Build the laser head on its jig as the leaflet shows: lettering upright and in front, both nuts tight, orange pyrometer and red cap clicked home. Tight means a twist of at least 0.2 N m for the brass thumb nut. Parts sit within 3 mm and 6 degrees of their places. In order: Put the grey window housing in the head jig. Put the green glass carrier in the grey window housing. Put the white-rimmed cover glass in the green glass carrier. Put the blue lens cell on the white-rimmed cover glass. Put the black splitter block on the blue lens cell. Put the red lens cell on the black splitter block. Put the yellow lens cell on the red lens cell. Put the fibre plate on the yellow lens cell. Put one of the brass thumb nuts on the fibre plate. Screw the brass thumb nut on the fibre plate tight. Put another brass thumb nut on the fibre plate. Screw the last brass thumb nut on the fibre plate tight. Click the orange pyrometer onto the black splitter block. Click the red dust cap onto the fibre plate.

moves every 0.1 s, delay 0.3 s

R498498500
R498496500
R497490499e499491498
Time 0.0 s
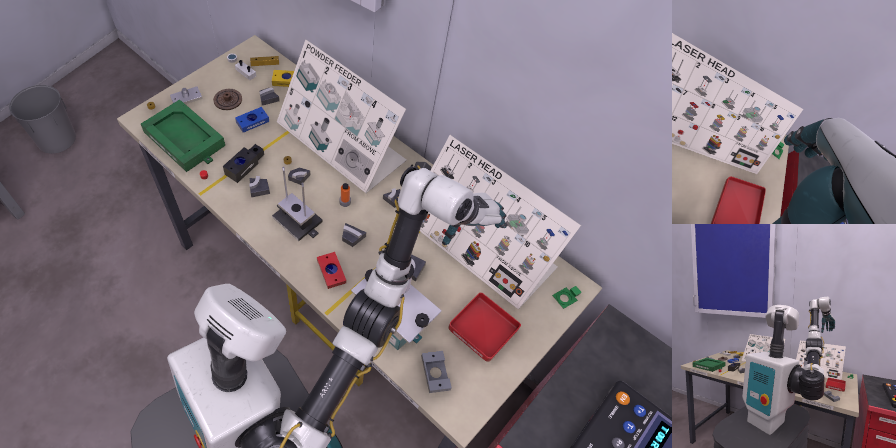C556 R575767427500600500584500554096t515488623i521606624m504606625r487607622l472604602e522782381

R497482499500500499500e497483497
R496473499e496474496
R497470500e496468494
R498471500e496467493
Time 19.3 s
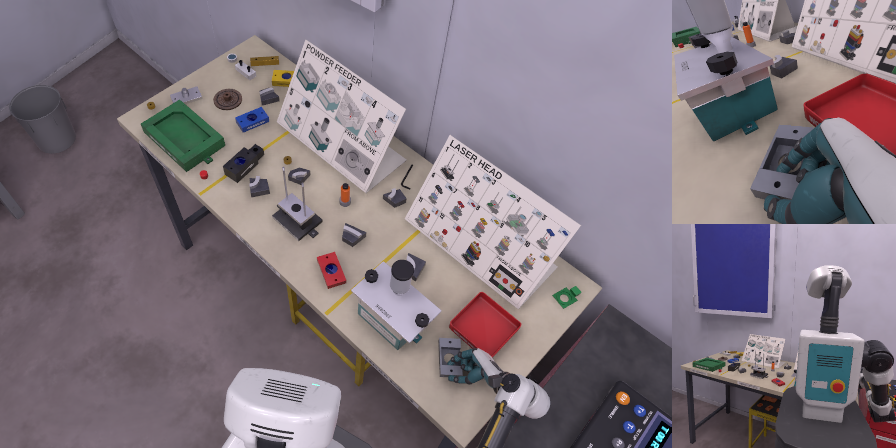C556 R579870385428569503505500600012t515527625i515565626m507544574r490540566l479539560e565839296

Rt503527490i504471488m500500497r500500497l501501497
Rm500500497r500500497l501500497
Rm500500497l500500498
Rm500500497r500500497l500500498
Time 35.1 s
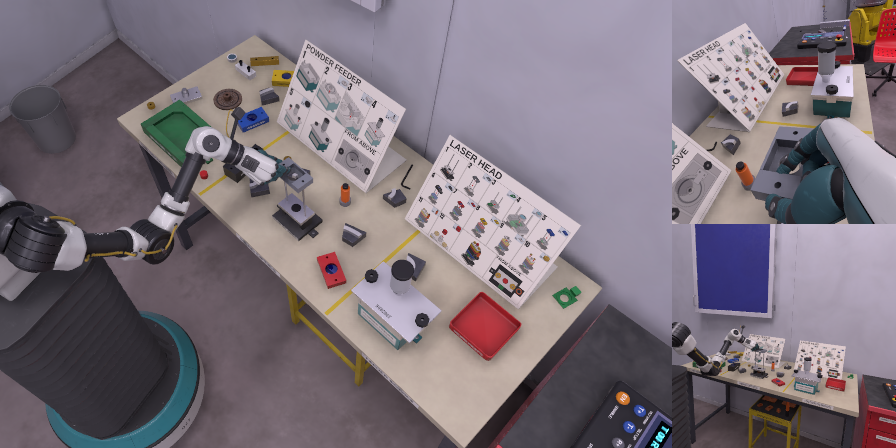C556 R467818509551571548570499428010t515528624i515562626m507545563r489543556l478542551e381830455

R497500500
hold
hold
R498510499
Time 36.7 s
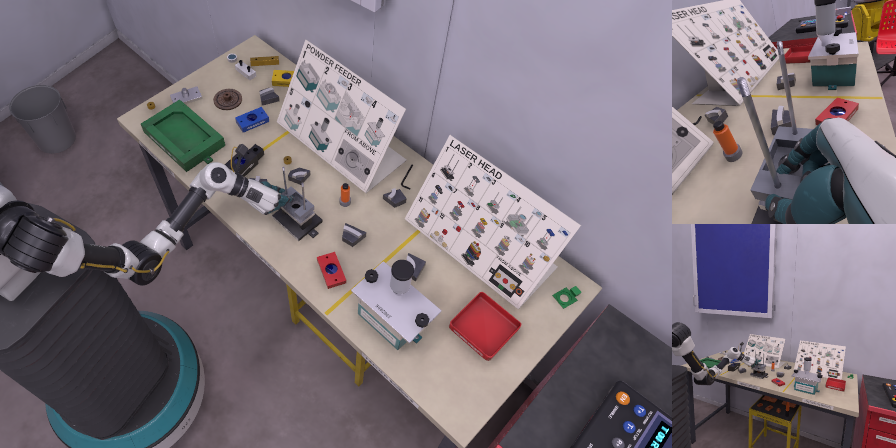C556 R467853509554569548570496428010t515528624i515562626m507545563r489543556l478542551e372839445

R499499499t501514496i502485495
Rt500499500i500499500
Rt500498500i500502500
Rt500496500i500504500
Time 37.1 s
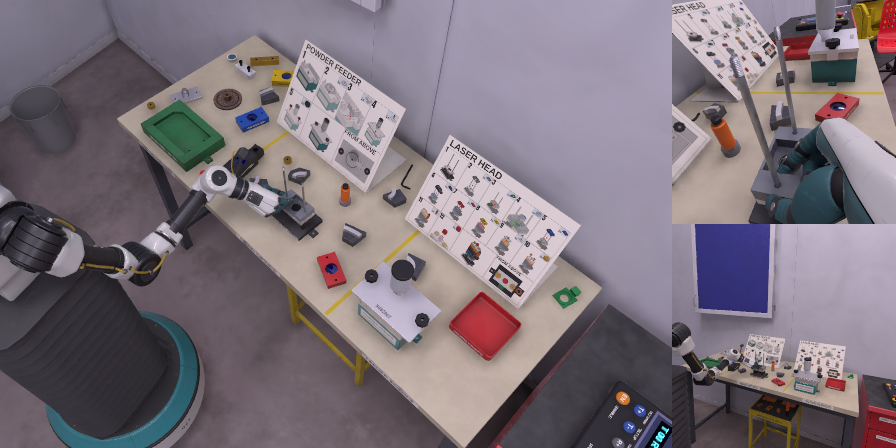C556 R467854509554569549570496428010t515528624i515562626m507545563r489543556l478542551e372840444

Rt500491500i500511499m500500502r500499502l500499501
Rt500491500i500511499m500497504r501496504l501497503
Rt500496500i500507500m500498507r500499505l500499504
Ri500501500m500499507r500499503l501499503
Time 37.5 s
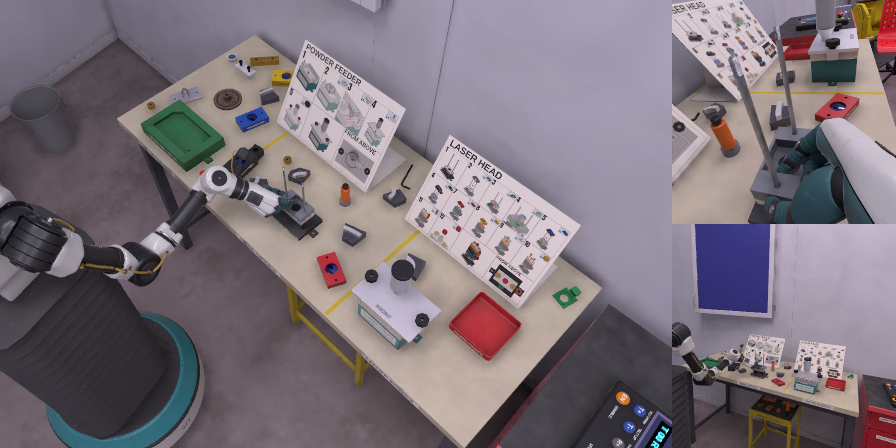C556 R467854509554569548570496428015t515525624i515565626m507545563r489543556l478542551e372840444

Rt500502500m499500506r500500506l501500506
Rm499501505
Rr500499505
Rr500500502
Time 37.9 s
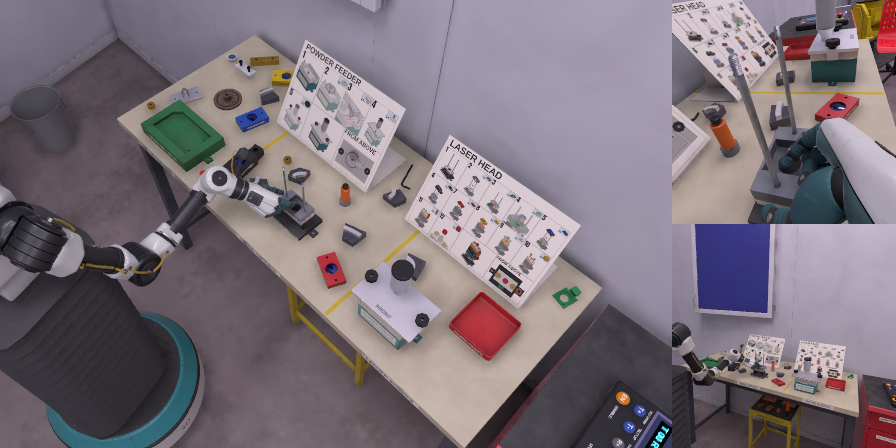C556 R467854509554569548570496428025t515519624i515574625m507543569r490541560l478540554e372840444

R495492497
R489482491
R485476487
R485477487
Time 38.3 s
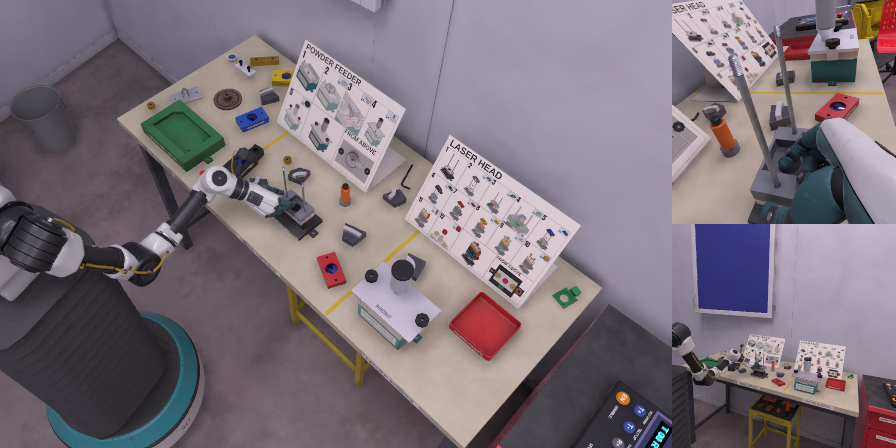C556 R467854509554569548570496428023t515520624i515573625m506543574r490540566l479539559e372840444

R490483491
R495491496
hold
hold
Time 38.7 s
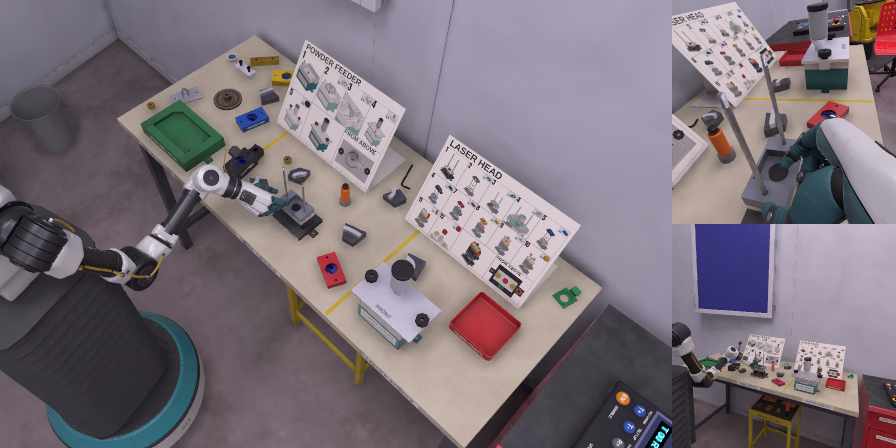C556 R462846504554569549570496428023t515520624i515573625m506543574r490540566l479540559e369842441

hold
R498482500
R498465499t500505500i500495500m500500499r500500499
R499450499t500500501i500501500m500500501r500500501
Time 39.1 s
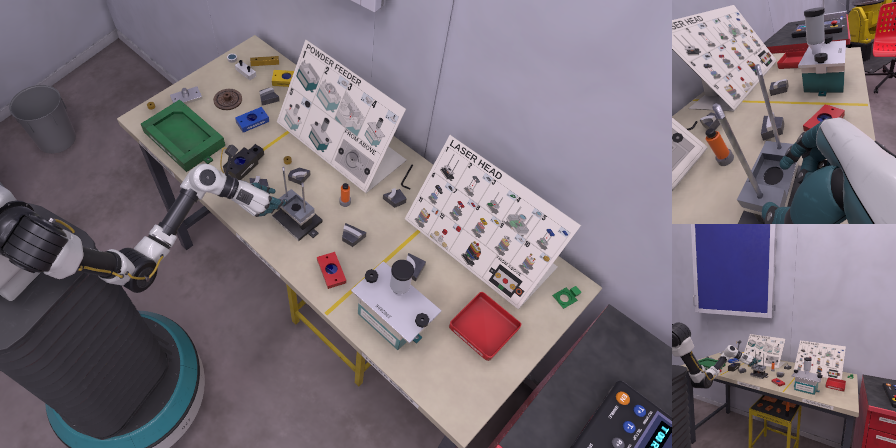C556 R461845504554569548570496428023t515520624i515573625m506543574r490540566l479540559e369842441

R499446499t500505499i500495499m500500499r500500499
R500444499499498501500t500499500i500501500m500500501r500500501
R501448497497495503500
R503460494495490505500
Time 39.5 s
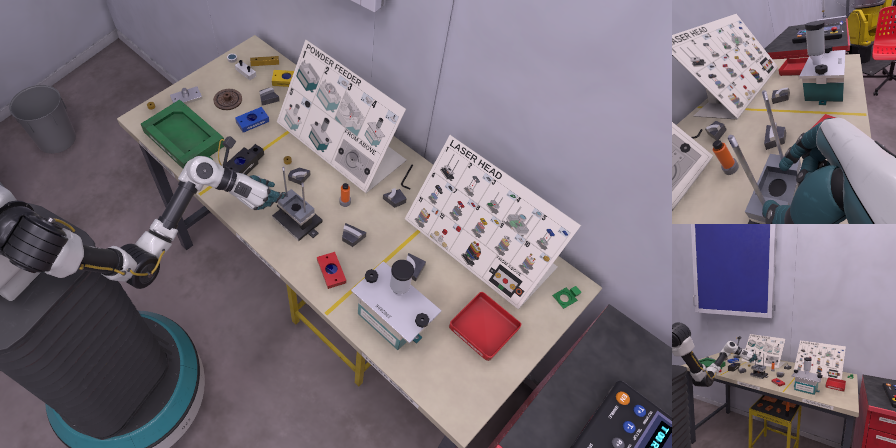C556 R461831504554569549570496428021t515522625i515572625m506543574r490540566l479540559e373838446

R505473492493487506500
R506480491492485506500
R506481491492484506500
R505482492491484506500
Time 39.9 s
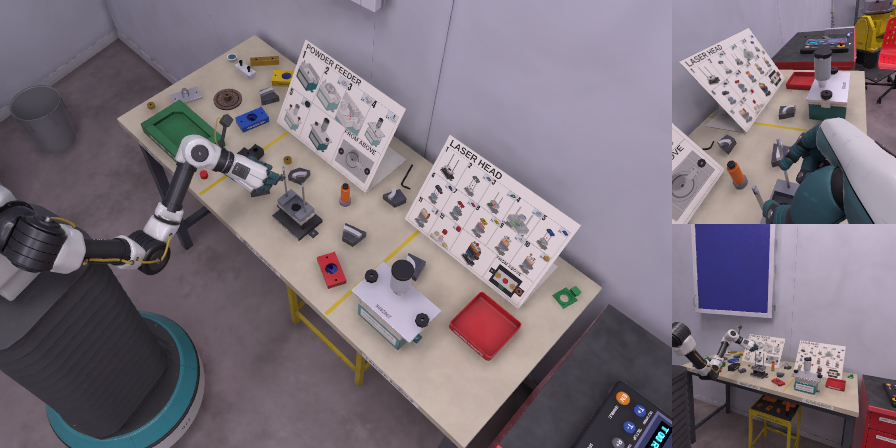C556 R462814502546574550576496436021t515522624i515572625m506543574r490540566l479540559e383833449

R504482492491484505500
R504482492490485504500
R505482492490485504500
R505482492490485504500
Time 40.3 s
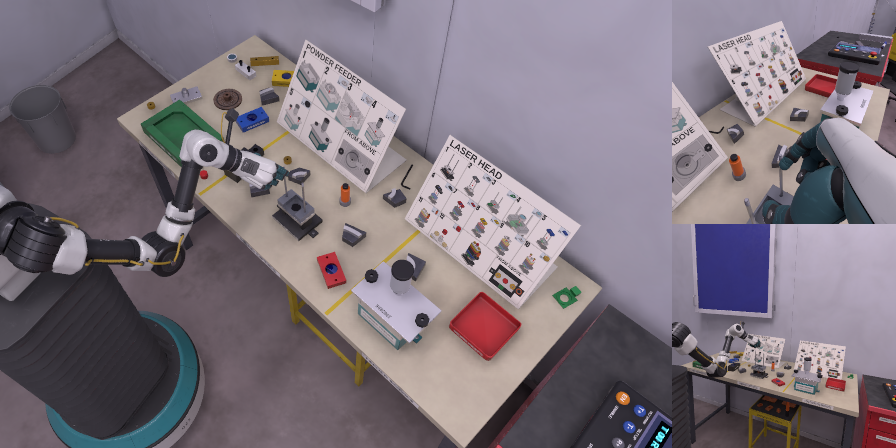C556 R464808499530582549587496452021t515522624i515572625m506543574r490540566l479540559e391828446

R505482492490484503500
R505483492490484502500
R505485492490485502500
R504489494491486502500
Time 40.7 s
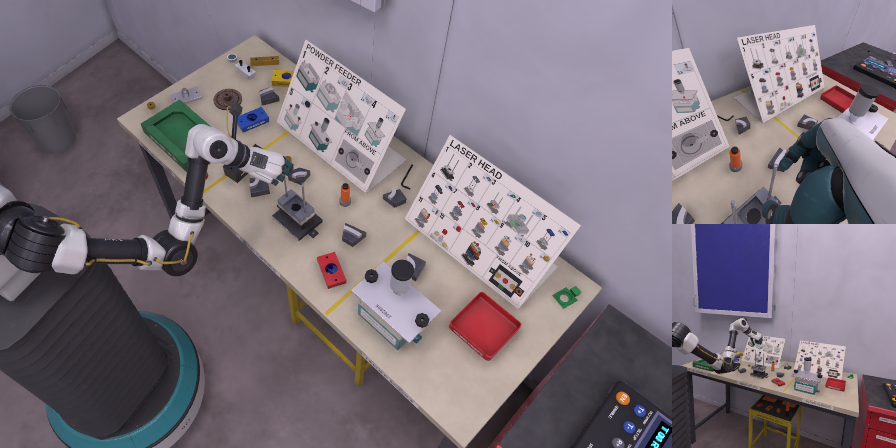C556 R466802496515589542596497472021t515522624i515572625m506543574r490540566l479540559e401821443

R503493494491487501500
R502496495492489500500
R502497496494491500500
R501497497497495500500
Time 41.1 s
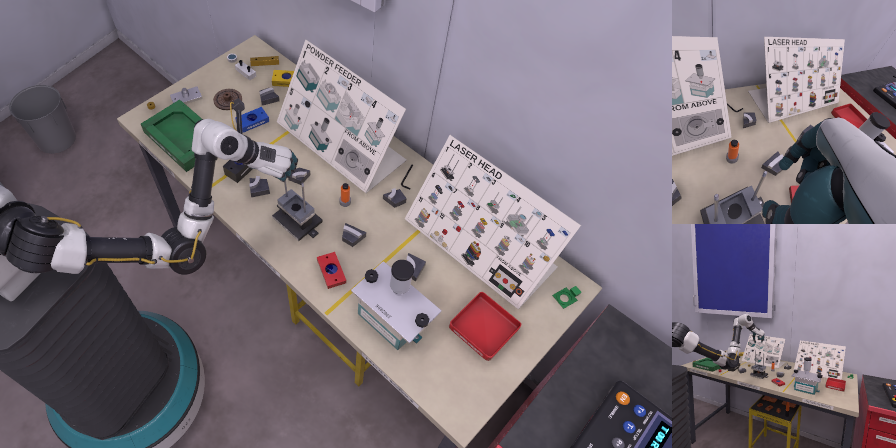C556 R469797492503595530600498496021t515522624i515572625m506543574r490540566l479540559e409813440

hold
R498498500
hold
hold
